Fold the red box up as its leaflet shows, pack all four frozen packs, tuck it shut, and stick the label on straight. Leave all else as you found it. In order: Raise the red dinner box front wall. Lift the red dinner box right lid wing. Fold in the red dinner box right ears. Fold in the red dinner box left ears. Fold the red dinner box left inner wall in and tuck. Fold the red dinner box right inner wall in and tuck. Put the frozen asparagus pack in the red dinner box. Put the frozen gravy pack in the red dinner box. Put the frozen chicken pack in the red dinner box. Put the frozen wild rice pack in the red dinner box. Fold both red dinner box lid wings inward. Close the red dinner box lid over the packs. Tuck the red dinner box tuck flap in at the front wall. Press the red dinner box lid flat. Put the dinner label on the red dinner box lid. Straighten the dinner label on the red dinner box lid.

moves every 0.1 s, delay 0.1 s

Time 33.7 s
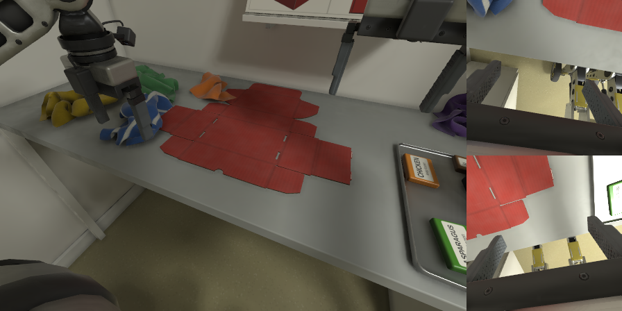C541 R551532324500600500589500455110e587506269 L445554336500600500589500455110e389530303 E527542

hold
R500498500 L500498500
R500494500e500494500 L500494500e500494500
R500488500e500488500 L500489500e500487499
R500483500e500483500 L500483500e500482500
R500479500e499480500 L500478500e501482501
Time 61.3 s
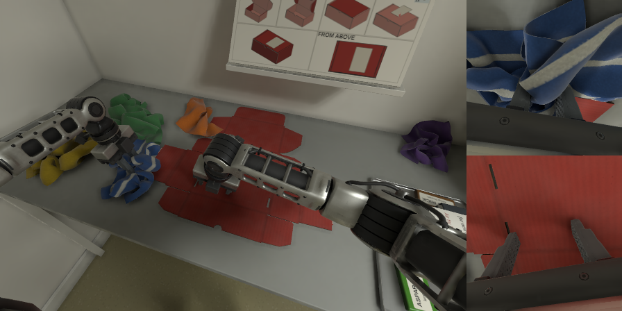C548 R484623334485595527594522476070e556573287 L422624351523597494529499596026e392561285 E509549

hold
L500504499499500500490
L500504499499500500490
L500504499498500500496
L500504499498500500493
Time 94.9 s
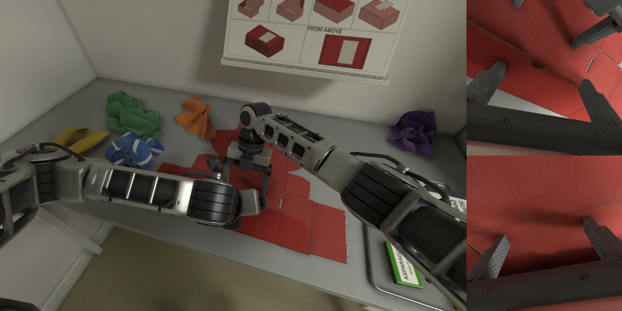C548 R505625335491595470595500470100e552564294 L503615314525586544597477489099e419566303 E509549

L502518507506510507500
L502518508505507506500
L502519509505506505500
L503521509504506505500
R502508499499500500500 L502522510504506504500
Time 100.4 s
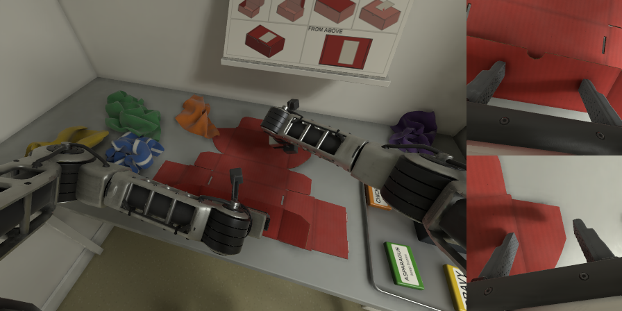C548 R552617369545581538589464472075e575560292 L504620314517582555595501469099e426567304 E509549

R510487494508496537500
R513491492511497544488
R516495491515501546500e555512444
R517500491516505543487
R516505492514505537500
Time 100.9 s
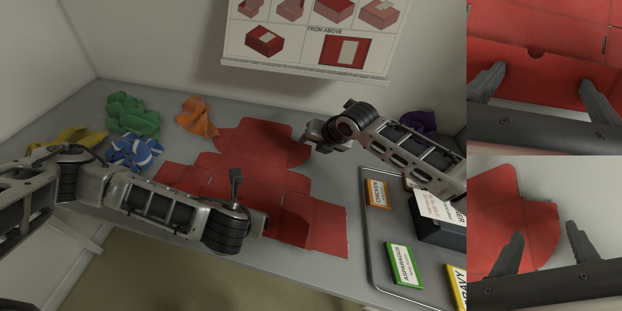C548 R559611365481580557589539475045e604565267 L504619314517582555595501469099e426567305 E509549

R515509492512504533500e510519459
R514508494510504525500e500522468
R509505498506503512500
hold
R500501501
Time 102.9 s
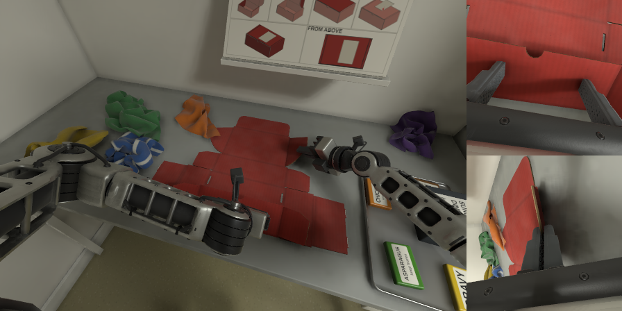C548 R551619367453554570561577481002e598577261 L505620315517581556595502469100e427567305 E509549

hold
hold
hold
hold
R503494497509500501500
R503484494519499504500
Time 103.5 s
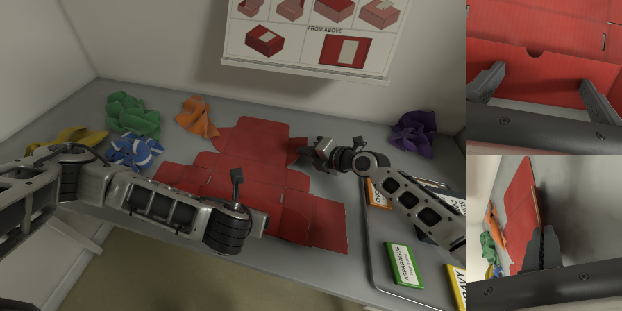C548 R551618366452549573560579486002e598578259 L505620315517581556595502469099e427567304 E509549

R502480491522498504500
R501480491521497503500e482526471
R499479489522495503500
R498477486524494503500
R497477483525494503500
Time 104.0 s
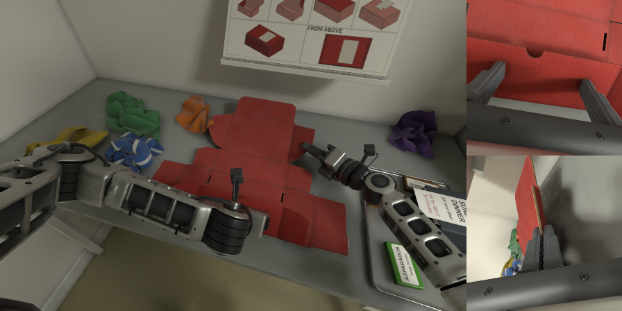C548 R551606361445512583554581524002e587591244 L504619314517582555595502469099e426566305 E509549

R495478481525494504515
R496484485519495503506
R497493493
R498496500498493497500
R497495502491484490500
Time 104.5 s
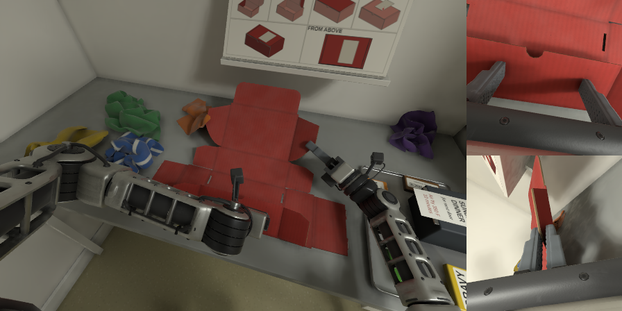C548 R549599355437491577549572548008e578595242 L505619315517582555595502468099e426567305 E509549

R498493502488479485500
R499494501487477484500
R501494501487477484500
R502494501487477483500
R503495501490484487500
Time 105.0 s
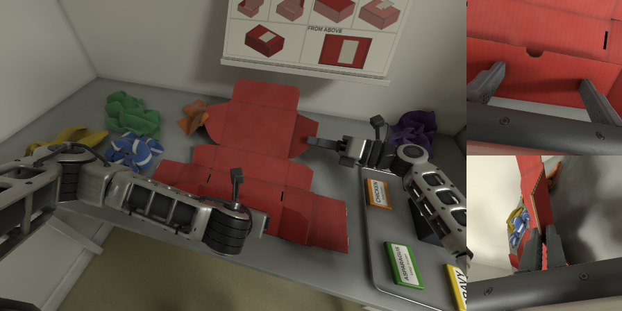C548 R549596356414530542550569553008e596578260 L504619315516581556595502469099e427567305 E509549

R502496501495493494500
R500499501499498499493
R500500501
hold
hold
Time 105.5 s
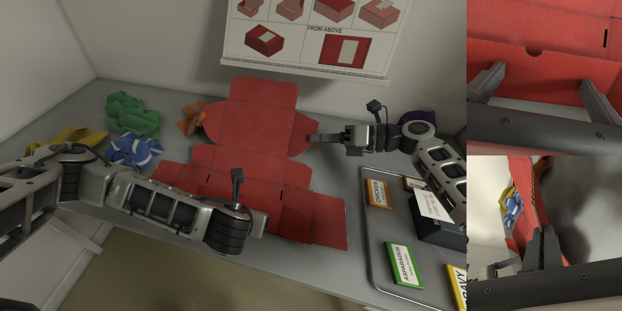C548 R550595356414536536551568553002e597575264 L504619315515581556595503469100e427567305 E509549

hold
hold
R495495492505500499500
R491486481514501496500
R489483473519501494500e516506462
R487485470520500494500e515504462
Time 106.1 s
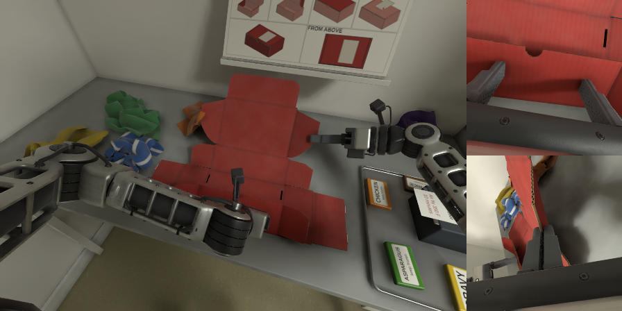C548 R549592351417536543556556560002e602576253 L504619315515581556595503469100e427567305 E509549

R486488469520498494500
R485490467520497494500
R485493466520497494500
R485497465519497494500
R486501465519496495500
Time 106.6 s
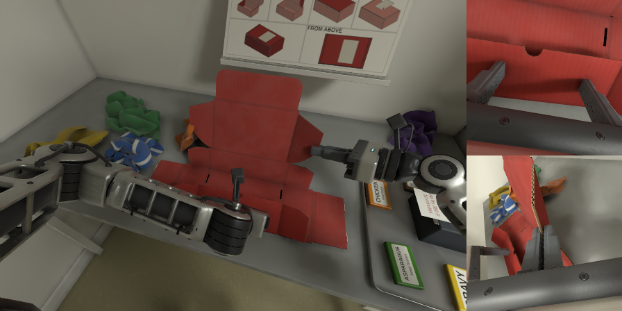C548 R543586334422526556562521576003e606579232 L504619315515581556595504469100e427567305 E509549

R486504465518495495500
R485508465517495495500
R485511466517495495500
R486514468516495495500
R487518470514494495500
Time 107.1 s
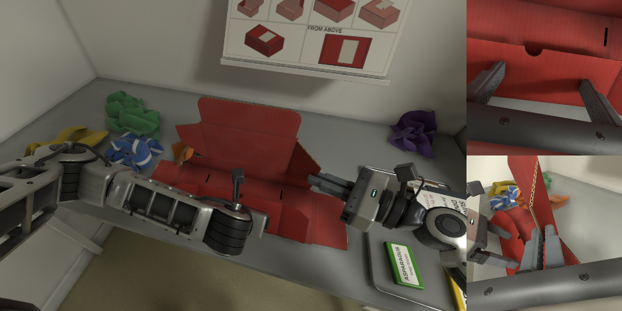C548 R538590316421514560559486580006e597584212 L504619315515581556595504468100e427566305 E509549

R489516478510495496500
R492508489
R497496502501492499500
R501485515501485496500
R504481524500481495500
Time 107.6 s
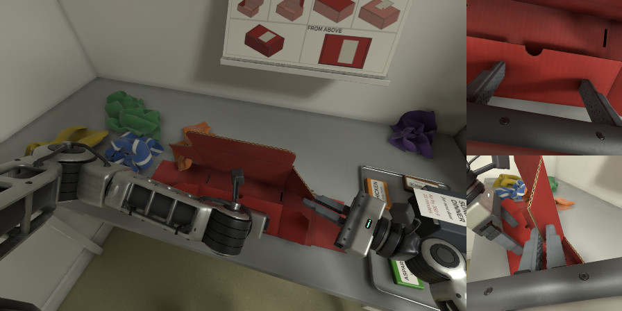C548 R537594312417512555551472581007e596585213 L504620315516582556595503469100e426566305 E509549

R505484528498480496500
R506488530497481496500
R506491532496481496500
R506495533488484500500
R506499533478490506500
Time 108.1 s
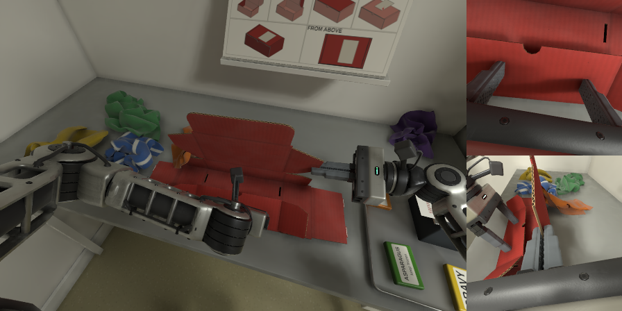C548 R542587328405521524518474595002e600581246 L504619315515581556595504470100e427567305 E509549

R507502532473494509500
R508502531471495510528
R505501523478497507500
R502500511490499503500
R500501502497500501500
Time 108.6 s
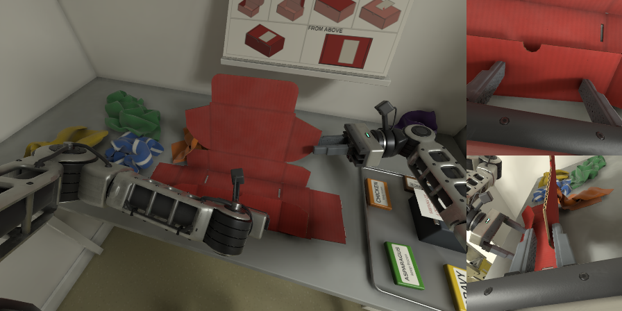C548 R546588342401515507509519598030e594575267 L504620315515581556595503469100e427567304 E509549

hold
hold
R500501501
hold
R506500499500501500500 L498504497494499499500
R528496494500508500500e519498479 L488495493484498503500
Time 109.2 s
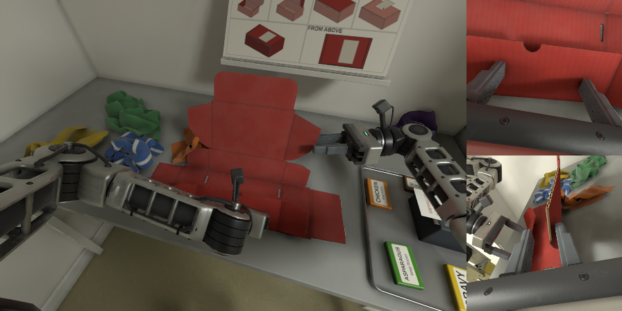C548 R546588343401514507510520598030e594575267 L504620315515582555595503469100e427566305 E509549

R545494490498515499496 L480485487474498506500
R536496491489518497500 L482482478470498508500
R518502496480518496494 L487483472472499508489e498488506
R509507497473518495500 L488478475481500505500e498488506
R505511495469518494493 L487473482491500502490
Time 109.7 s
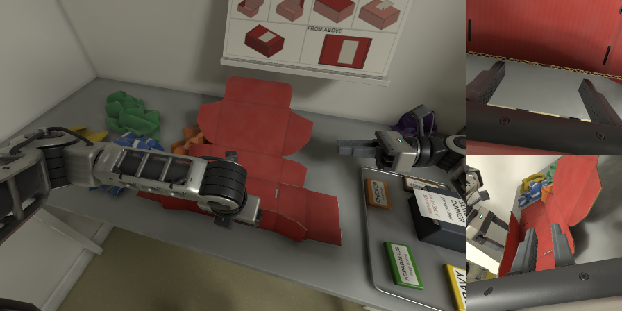C548 R561588339409527532541542581020e608573249 L495610304503599513596501470088e422559308 E509549

R503513494468518494500 L487474496498500500500
R503515494467519495495 L488480514502500500500
R503519496467519497500 L493492536504500500500
R502524498467518500494 L498506548503500499500
R501535499467519504500 L501523540
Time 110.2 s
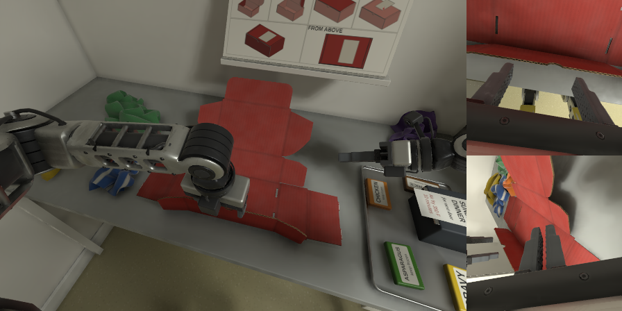C548 R563596337424554536564570531000e615565246 L491602313504599515596501470080e417553308 E509549

R500540500471518506500 L502537526
R500526500483511504500e496503506 L504543519
R500508500 L504541516
L502531509
L501521502e503505498
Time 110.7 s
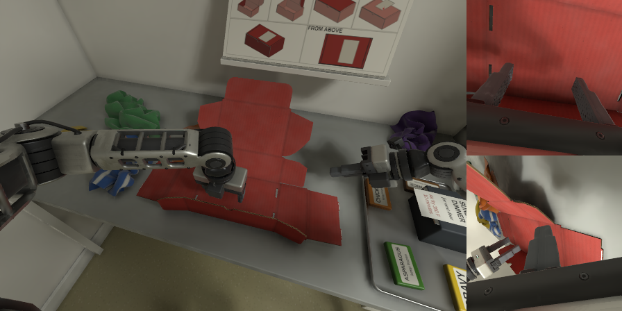C548 R563609336427561531562578492000e613566248 L492622326504599515596501470080e419560306 E509549

L500517499
L500514500
L499515500
hold
hold
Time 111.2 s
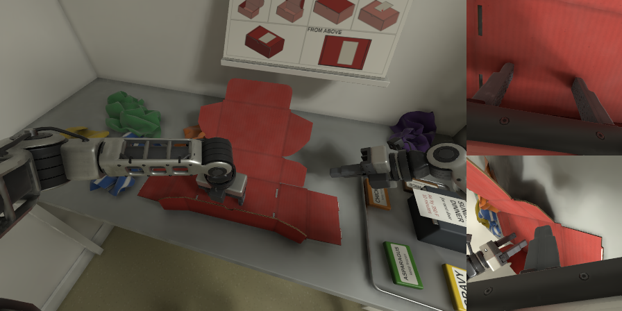C548 R563609337427561532562578492000e613566249 L492625327505599516595500470078e419561306 E509549

hold
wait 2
R500501503
hold
hold
R498500501499500498524
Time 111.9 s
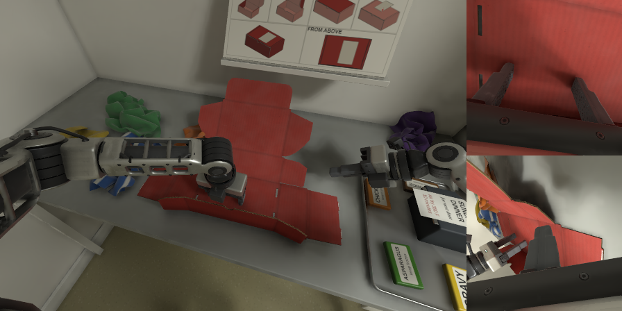C548 R563609337427561532562578492000e613567249 L492625327505599516595500470078e419561306 E509549

R483495493496499488500
R466490484493499477535
R459493482491500472500
R461502484491502470522
R461514487491504467500
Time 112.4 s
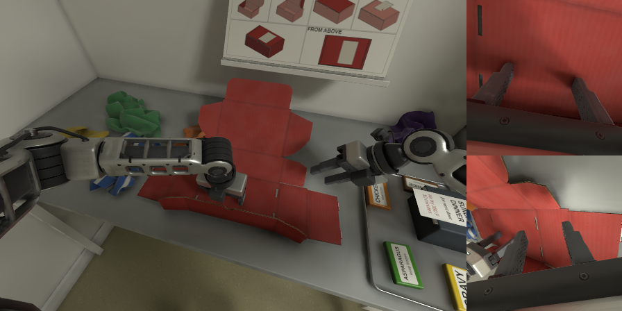C548 R548606330453585523585551486062e612562259 L492625327505599516595500470078e419561306 E509549

R463524490491505466511
R470532494493505472500
R480536496495503480500
R491530498497502489500
R497521500 L499511500
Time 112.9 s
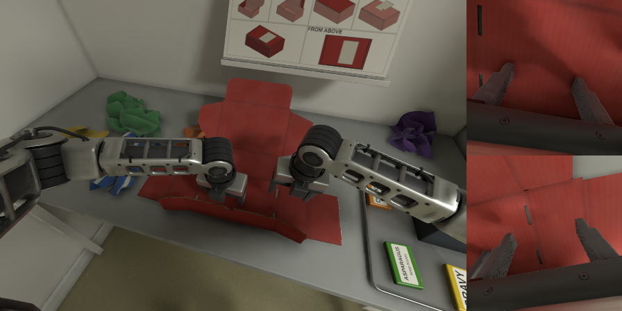C548 R532621325502599514597501477080e591569277 L492625327505599516595500470078e419561306 E509549

R500517501 L498493500500499500500
R500514501 L495473502500499499500
R500509500 L487456509501498497500
L475456516501498496500
L466463522500498495500
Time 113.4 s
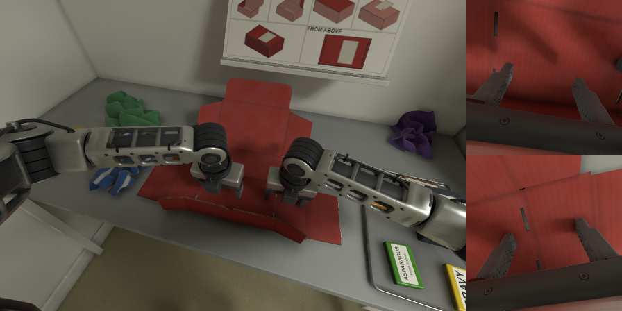C548 R532625325503599514597500476080e590570277 L488612329508598517596497472080e411554306 E509549

L461471525500498494500e462477486
L461481528501499494503
L461490530502500494495
L461495534503501494500
L460497537504502495500
